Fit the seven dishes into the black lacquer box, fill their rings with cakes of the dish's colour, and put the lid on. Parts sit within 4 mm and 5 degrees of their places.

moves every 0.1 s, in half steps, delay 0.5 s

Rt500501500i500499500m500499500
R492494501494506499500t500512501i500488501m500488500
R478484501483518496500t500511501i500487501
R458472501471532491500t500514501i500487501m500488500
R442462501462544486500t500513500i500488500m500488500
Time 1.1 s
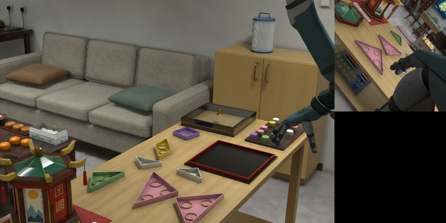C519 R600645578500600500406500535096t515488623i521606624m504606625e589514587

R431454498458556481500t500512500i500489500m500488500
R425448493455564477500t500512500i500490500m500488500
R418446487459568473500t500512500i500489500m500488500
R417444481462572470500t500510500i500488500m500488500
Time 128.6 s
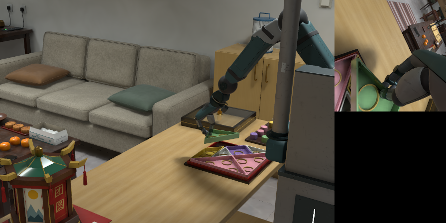C519 R543680694522597513406517529000t514539624i521552625m503552624e608558648

R402510574
R415528564500502502500
R430546554500502502500
R450562540
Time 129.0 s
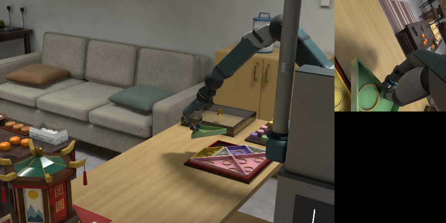C519 R528679705522597512406518531000t514539624i521551625m503552624e600566654

R465570528
R480572516
R489568509
R496558502
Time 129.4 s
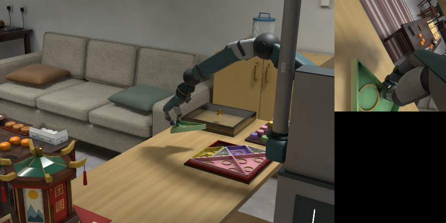C519 R508681719522597510407518532000t514539624i521551625m503552624e589585662

R500546500
R500524500
hold
hold
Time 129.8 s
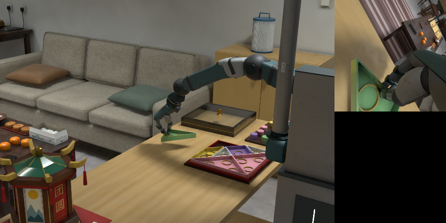C519 R500695726522597510407518533000t514539624i521551625m503552624e583605666

hold
hold
Rm502492496
R502500500
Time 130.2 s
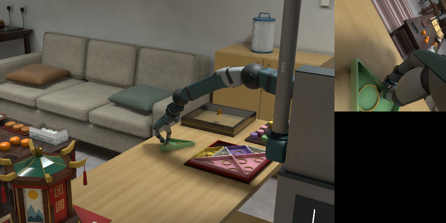C519 R500705726522597510407517533000t514539624i521551625m503552624e582613667

hold
Rt501521492m500494497
hold
hold
Rt500511496i499494497m500497498
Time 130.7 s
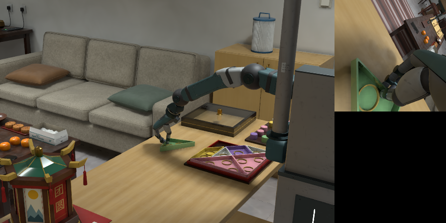C519 R500705726521597510407517533000t514539624i521551625m504552624e582613667

Rt500500499i500499500m501500500
Rt500498500i500502500m501502500
Rt500496500i500504500m500504500
Rt500495500i500509500m500507500
Rt501495500i500508500m499506501
Rt501498500i500505500
hold
